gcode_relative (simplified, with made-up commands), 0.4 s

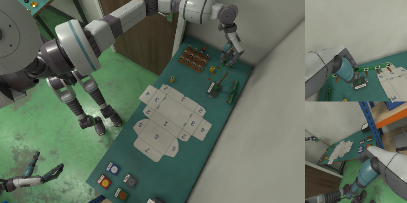R 370 -246 176, -60 67 -44, 80 55 -24, 119, tips 21 -14 152, 30 130 154, 6 130 155. L 360 878 308, 20 -37 -91, -87 -49 0, 2, tips 21 -42 153, 24 -73 155, 9 -55 79. Base. Camera 656 248 1183, -30 16 -94, 47 88 0

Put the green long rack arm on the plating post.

T2 G91 G1 X16.3 Y25.6 Z0.4 A0.1 B-1.0 C6.7 S0.3
